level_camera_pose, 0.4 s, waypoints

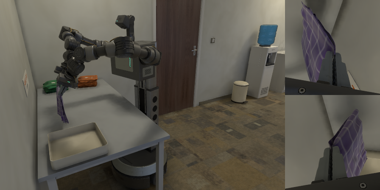R -579 388 1232, -39 86 -34, 79 50 37, 3. L -502 389 1077, -59 81 7, -73 -49 -47, 3. Base. Camera 1454, -1 36 93, 100 2 0
R355597558461586466579550537003 L375597519441581507427451453003 B500500500

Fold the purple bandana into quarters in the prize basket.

R355597558461586466579550537005 L375597519441581507427451453006
